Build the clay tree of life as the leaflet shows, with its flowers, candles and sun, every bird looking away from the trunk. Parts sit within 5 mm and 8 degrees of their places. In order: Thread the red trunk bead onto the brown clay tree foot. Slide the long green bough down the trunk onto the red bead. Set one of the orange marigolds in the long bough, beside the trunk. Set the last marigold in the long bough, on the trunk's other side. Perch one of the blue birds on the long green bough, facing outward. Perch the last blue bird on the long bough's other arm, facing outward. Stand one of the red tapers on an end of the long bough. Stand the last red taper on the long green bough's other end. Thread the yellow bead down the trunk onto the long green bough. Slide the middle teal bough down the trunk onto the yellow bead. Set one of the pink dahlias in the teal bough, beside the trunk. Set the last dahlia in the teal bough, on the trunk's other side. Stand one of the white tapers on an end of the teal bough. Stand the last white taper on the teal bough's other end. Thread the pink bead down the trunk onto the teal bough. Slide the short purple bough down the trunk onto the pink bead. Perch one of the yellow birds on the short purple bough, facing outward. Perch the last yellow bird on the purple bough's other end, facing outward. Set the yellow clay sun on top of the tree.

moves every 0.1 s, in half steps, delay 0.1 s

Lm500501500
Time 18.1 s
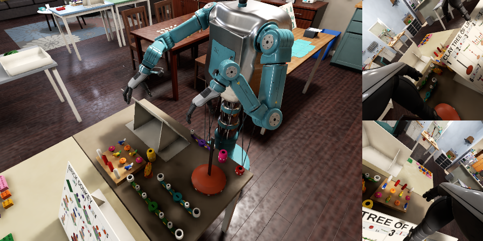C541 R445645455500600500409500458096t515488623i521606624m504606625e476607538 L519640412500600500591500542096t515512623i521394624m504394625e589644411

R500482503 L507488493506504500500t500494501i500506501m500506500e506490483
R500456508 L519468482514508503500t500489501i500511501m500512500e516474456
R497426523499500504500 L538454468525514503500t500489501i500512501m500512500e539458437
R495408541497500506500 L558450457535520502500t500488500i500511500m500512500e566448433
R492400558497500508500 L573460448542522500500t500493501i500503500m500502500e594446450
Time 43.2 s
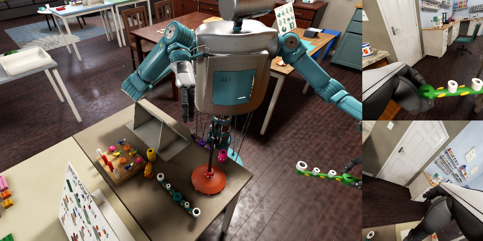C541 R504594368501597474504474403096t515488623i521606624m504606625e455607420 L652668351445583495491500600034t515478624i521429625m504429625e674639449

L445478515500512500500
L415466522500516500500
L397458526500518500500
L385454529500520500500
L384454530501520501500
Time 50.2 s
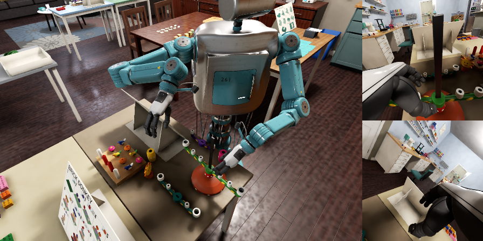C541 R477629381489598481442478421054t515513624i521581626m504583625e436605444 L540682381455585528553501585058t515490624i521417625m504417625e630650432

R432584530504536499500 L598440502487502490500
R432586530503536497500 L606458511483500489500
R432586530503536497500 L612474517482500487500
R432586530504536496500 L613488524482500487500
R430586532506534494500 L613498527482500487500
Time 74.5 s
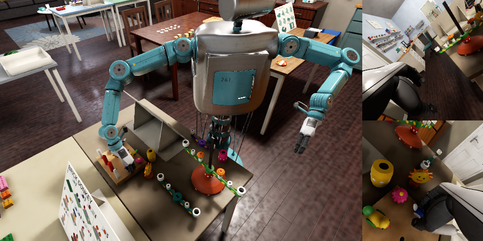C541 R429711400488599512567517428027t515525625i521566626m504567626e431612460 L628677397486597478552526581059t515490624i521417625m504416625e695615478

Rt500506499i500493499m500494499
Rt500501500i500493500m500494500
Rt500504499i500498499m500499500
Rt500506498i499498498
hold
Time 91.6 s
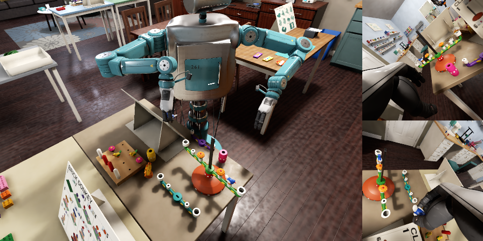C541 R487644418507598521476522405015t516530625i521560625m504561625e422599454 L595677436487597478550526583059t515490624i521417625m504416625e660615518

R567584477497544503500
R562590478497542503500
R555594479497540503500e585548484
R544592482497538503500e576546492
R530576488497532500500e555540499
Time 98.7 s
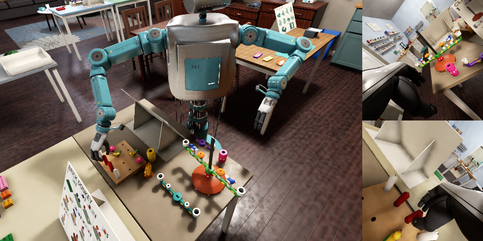C541 R398701409501600500447501415026t516527624i522568625m504567625e397609489 L595677436487597478550526583059t515490624i521417625m504416625e660615518

R500524500i500495500m500495500
Rt499502500i500495500m500495500
R500504500t499502501i500495500m500495500
R500500500t500503501i500495500m500495500
Rt500498500i500494500m500501500
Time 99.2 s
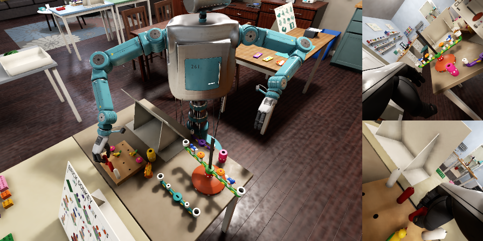C541 R398705409501600500447501415015t515530625i522561626m504560626e399612487 L595677436487597478550526582059t515490624i521417625m504416625e660615518

Rt500504499i499498499m500498499
Rt501509497i499497498m500497498
Rt501512497i499497498
Rt501510498i500495499m500497499
hold
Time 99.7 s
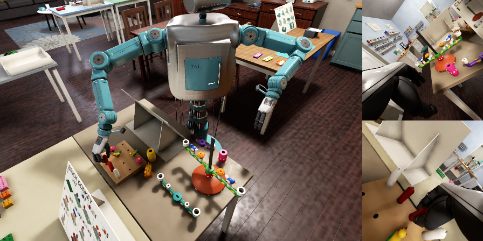C541 R398705409501600500447501415013t515531624i521560625m504559625e399612487 L595677436487597478550526583059t515490624i521417625m504416625e660615518

Rt500508498i500494498m500496499
R500496500
R500470500
R504440499
R523412497500496500500
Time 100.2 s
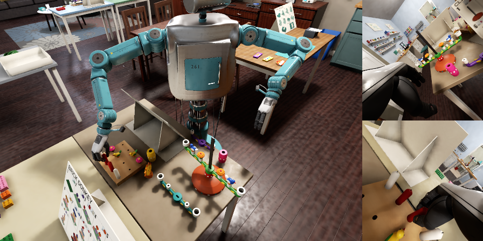C541 R398701409501600500447500415013t515531625i522559625m504559626e398611488 L595677436487597478550526583059t515490624i521417625m504416625e660615518

R542398495499490499500
R557396492500480497500
R565402492500474497500t501510497i499494498m501496498
R574408492500470497500t501512497i499493498m501495498
R576412492500466497500
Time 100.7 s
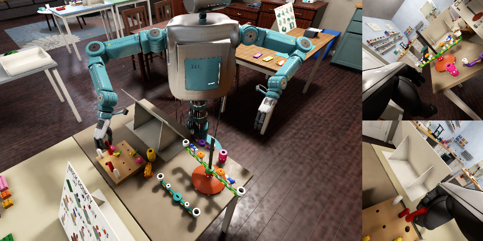C541 R411675408502600499461500408013t515532624i521559625m504559626e394602494 L595677436487597478550526583059t515490624i521417625m504416625e660615518

R579416492500464497500
R581420494499464496500
R585426495499464496500t501512496
R586430497500462497500
R591434498501460499500t500508497i500495498m500496498e510488468
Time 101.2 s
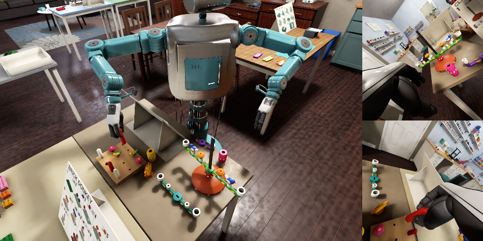C541 R433654406505600500493500400012t515532624i521559625m504559626e394599494 L595677436487597478550526583059t515490624i521417625m504416625e660615518

R593440498501460499500t500508498
R596446501500458497500
R598454505500458497500
R600460508501458499500
R603470511500458500500
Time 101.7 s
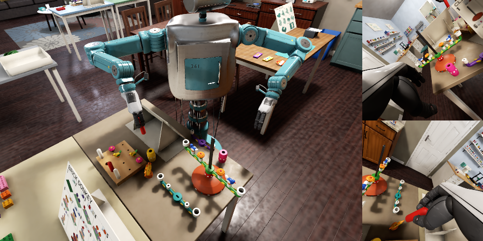C541 R458639406505600502530500405013t515531624i522559625m504559625e398597484 L595677436487597478550526583059t515490624i521417625m504416625e660615518

R606482514500458500500e533494445
R609494519499460501500e539496442
R609514528497468503500e539504445
R606538534497478503500
R594562536497490503500
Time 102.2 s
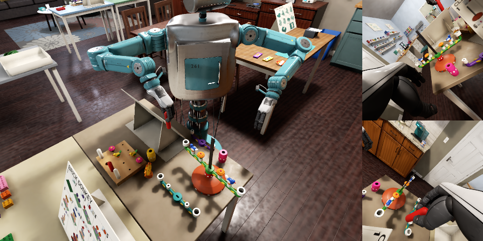C541 R486639411502600502560500420013t515531624i522559625m504559625e407597468 L595677436487597478550526583059t515490624i521417625m504416625e660615518

R579584538497496503500
R556602534
R537608526499500501500t501511497
R518592513t501512496i499494498m500496498
R506566506m500495498e507528501
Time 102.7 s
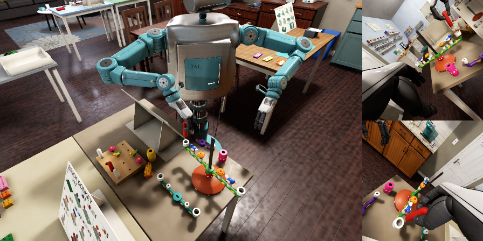C541 R502660419500600501563501422013t515531624i522559625m504559625e417608460 L595677436487597478550526583059t515490624i521417625m504416625e660615518

R501536504i499493498
Rt500508498i500495499m500496499
hold
hold
Rm501496498
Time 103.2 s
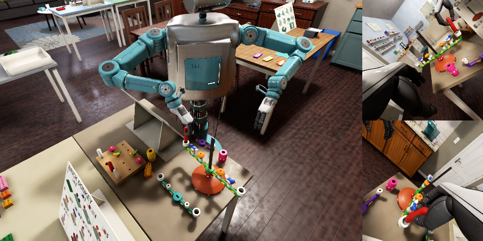C541 R503669419500600500563500422013t515532624i522559626m504559626e418612460 L595677436487597478550526583059t515490624i521417625m504416625e660615518

hold
R499502499
R499504499
R499506499
R499508499
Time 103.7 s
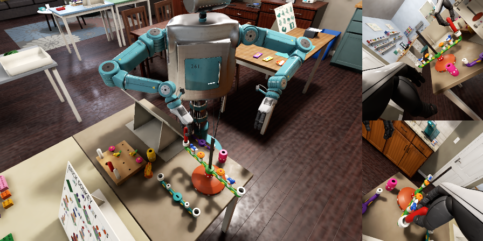C541 R503669419500600500563500422013t515531624i522559626m504559626e418613460 L595677436487597478550526583059t515490624i521417625m504416625e660615518

R500512500503500500500
R500512500
R500510500
R500510500
R500512500
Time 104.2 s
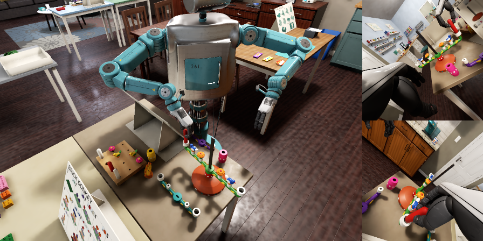C541 R502672419500600502563501422013t515531624i522559626m504559626e418614460 L595677436487597478550526583059t515490624i521417625m504416625e660615518

R500512500
R500510500
R500510500
R500510500
R500510500
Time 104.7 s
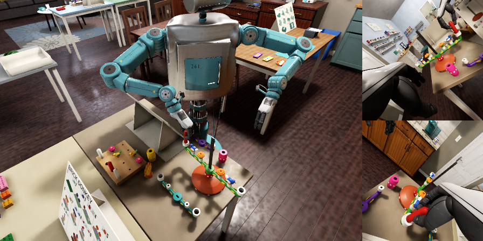C541 R502675419500600502563501422013t515531624i522559626m504559626e418615460 L595677436487597478550526583059t515490624i521417625m504416625e660615518

R500510500
R500508500
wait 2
Rt501508498
Rt500504499i500498499m500498499
R500498500t500499500i500501500m500501500
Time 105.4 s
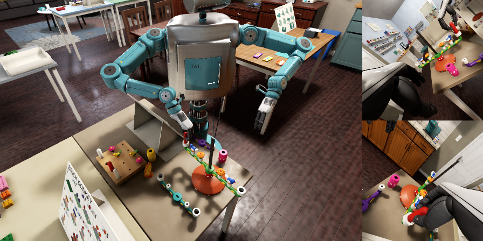C541 R502677419500600502563501422013t515531624i522559626m504559626e418616460 L595677436487597478550526583059t515490624i521417625m504416625e660615518

hold
R500494500t500498500i500502500m500502500
R500482500t500498500i500502500m500502500
R500466500t500497500i500503500m500503500
R497444500t500492500i500510500m500510500
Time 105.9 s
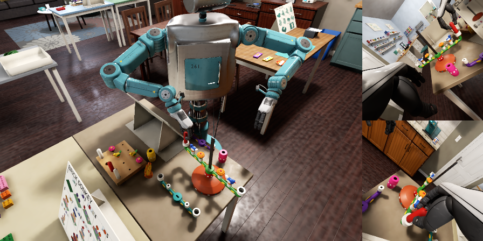C541 R502674419500600502563501422019t515528624i522562626m504562626e418615460 L595677436487597478550526583059t515490624i521417625m504416625e660615518

R489424497500502500500t500490500i500512500m500512500
R472410494500510500500t500493500i499509500e479448507
R451406490500520500500
R425422484500528500500
R407446479500532500500
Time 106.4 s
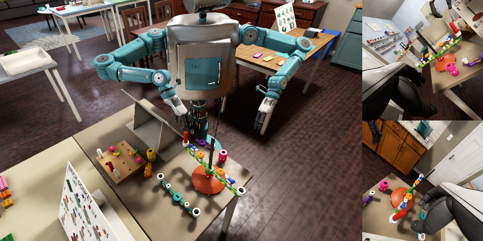C541 R495653418500600501555501416040t515519624i521574626m504574626e413605462 L595677436487597478550526582059t515490624i521417625m504416625e660615518

R396470476500532500500
R391486475501532501500
R390500474501532501500
R391510475500534500500
R391516475499534501500
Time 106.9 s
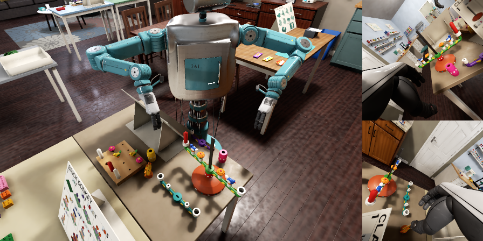C541 R467648412501600501528501404040t515519624i521574626m504574626e402600477 L595677436487597478550526582059t515490624i521417625m504416625e660615518

R389522475499532501500
R390528474500530500500
R391534475500530500500
R396540476499530501500
R397546478499530501500
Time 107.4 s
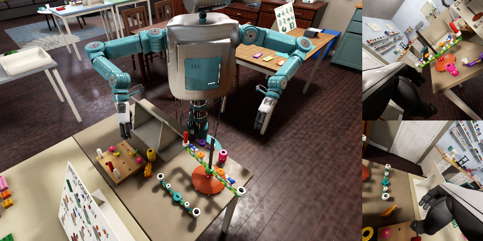C541 R438655405501600501499501400040t515519624i521574626m504574626e396600489 L595677436487597478550526582059t515490624i521417625m504416625e660615518

R400556478500528500500
R405566478500528500500e500504500
R420582481499524501500
R432592482499520501500
R451598490500512503500
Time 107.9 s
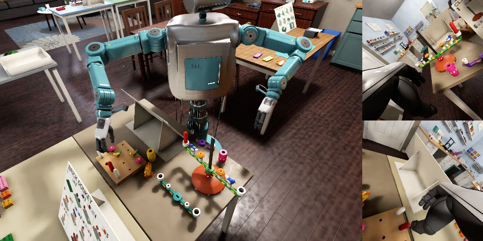C541 R413673400501600500475501403040t515519624i521574626m504574626e396602490 L595677436487597478550526583059t515490624i521417625m504416625e660615518

R469594494
R486578497
R496556499
R500530500
hold
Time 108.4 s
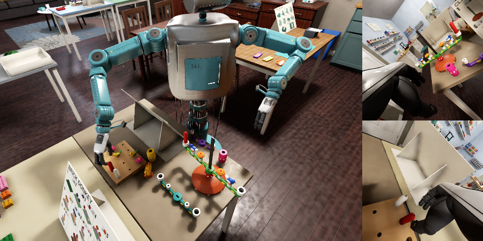C541 R407692399500600501471501404040t515519624i521574626m504574626e399609485 L595677436487597478550526583059t515490624i521417625m504416625e660615518

hold
hold
R501518499t501506500i500494500m500494500
R503538500500500497500
R503550500t500506500i500494500m500494500
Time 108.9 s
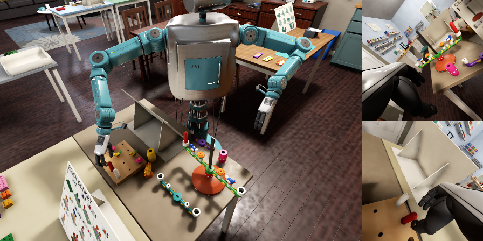C541 R407695399500600500471500404034t515522624i521571626m504571626e399610484 L595677436487597478550526582059t515490624i521417625m504416625e660615518

R501550501t500505500i500494500m500494500
R501538501t500504500i500494500m500494500
R500522500500502500500t500504500i500494500m500494500
R500510500t500504500i500494500m500494500
Rt500504500i500494500m500494500
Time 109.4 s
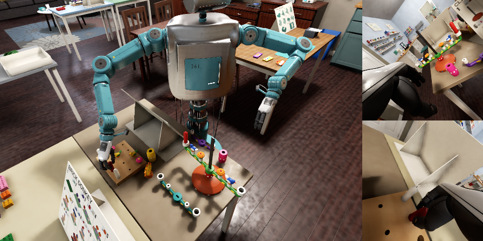C541 R408705399502600501471501404018t515529624i521562626m504562626e402616482 L595677436487597478550526583059t515490624i521417625m504416625e660615518

Rt500505500i500493500m500494500
Rt500503499i500497499m500498499
Rt500508498i500496498m500498498
R500502500t501513496i500494497m500497498
Rt501513496i499493497m500496498
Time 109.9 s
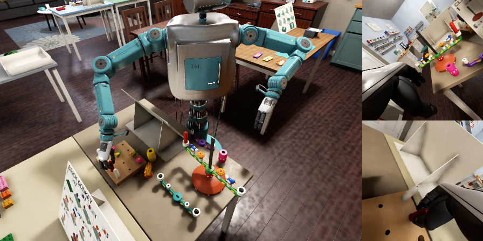C541 R408705399502600500471501404014t515530625i521558626m504559626e402616481 L595677436487597478550526583059t515490624i521417625m504416625e660615518

Rt501513496i499491497m500494498
Rt501511497i499492498m501495498
Rt500509498i500493498
R500494500
R500468500
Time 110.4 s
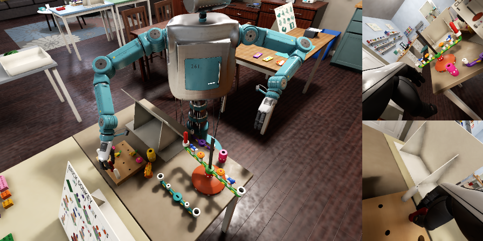C541 R408705399502600500471501404013t515531624i521558626m504559626e402616481 L595677436487597478550526583059t515490624i521417625m504416625e660615518

R506436500500498500500i499494498m500496498e483462514
R528414503500486500500
R555410505500474500500
R582422506501464501500t501512497i500493498
R598438508501460501500t502513496m500495498
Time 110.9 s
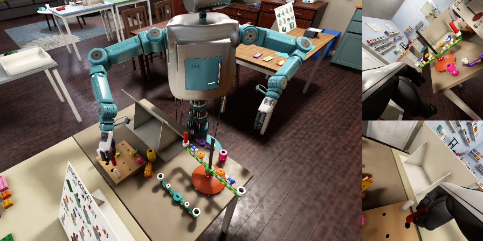C541 R415687400501600500483500401013t515530625i521558626m504559626e398608486 L595677436487597478550526582059t515490624i521417625m504416625e660615518

R603452508500458500500t502514496i499492497
R600458508500460500500
R583468508501468499500t501513497
R561478505501478499500t501511497i500493497
R533490502499488499500t501510498i500493498
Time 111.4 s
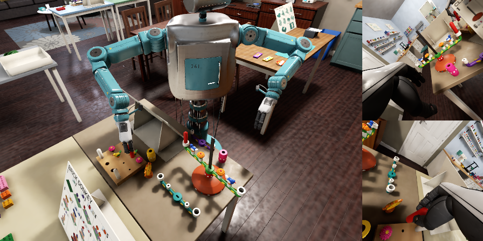C541 R440676401500600501516501401012t515531625i521558626m504559626e398605484 L595677436487597478550526583059t515490624i521417625m504416625e660615518

R513496502t501509497i500494498m500496498
Ri499494498
hold
hold
hold
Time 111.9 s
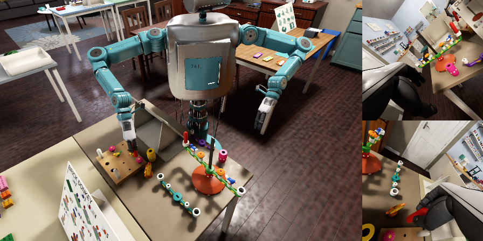C541 R443675402501600500520500402013t515531624i521558626m504559625e399605484 L595677436487597478550526582059t515490624i521417625m504416625e660615518

B503502500
B509507500
B517514499
B526522499
B534528499
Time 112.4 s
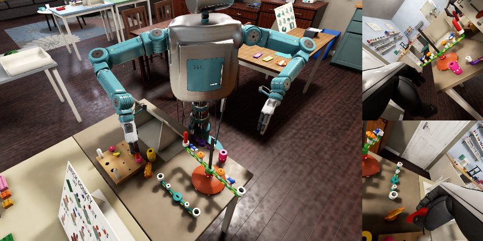C541 R447675397501600500519500402013t515531624i521558626m504559625e402605480 L599676432487597478550526582059t515490624i521417625m504416625e663615514

B541533499
B546537499
B549540499
B549541499
B549540499
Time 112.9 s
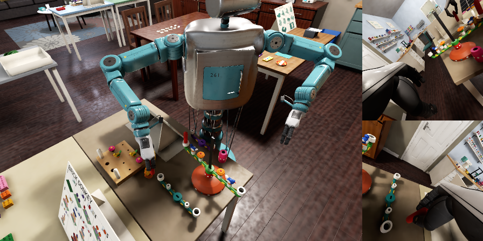C541 R465675377501600500519500402013t515531624i521558626m504559625e422605459 L618677411487597478551526582059t515490624i521417625m504416625e683615492

B547538499
B543534499
B537530499
B530525499
B522519499
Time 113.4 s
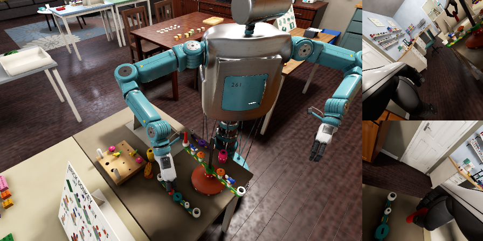C541 R488675352501600500519500402013t515531624i521558626m504559625e443605436 L641677385487597478551526582059t515490624i521417625m504416625e705615468

B514511499
hold
hold
hold
hold
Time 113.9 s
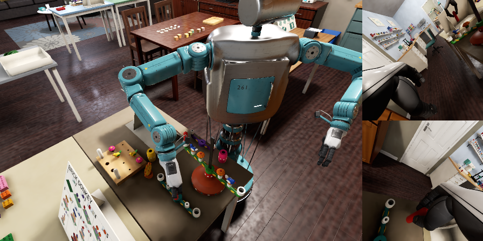C541 R491675348501600500518500402013t515531624i521558626m504559625e449605430 L645677381487597478551526582059t515490624i521417625m504416625e711615462

hold
hold
hold
R524492502500494500500
R552484505500486500500t500510498m501497499
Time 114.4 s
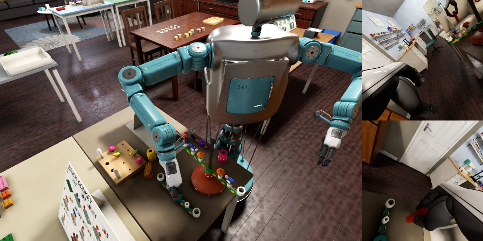C541 R492675348501600500519500402013t515531624i521558626m504559625e449605430 L645676381487597478551526582059t515490624i521417625m504416625e710615462

R579476506500480500500
R596470509500476500500
R607468509500476500500
R610468510500476500500
R610470510500476500500e539502445
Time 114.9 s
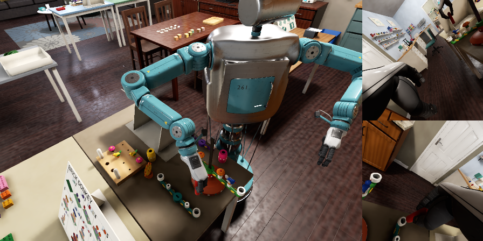C541 R515668349501600500537500407013t515531625i521558626m504559626e453607423 L645677381487597478551526582059t515490624i521417625m504416625e710615462

R612470511500476500500e543494441
R614476511500476500500
R613484510500476500500
R607500509500476500500
R596518509500478500500
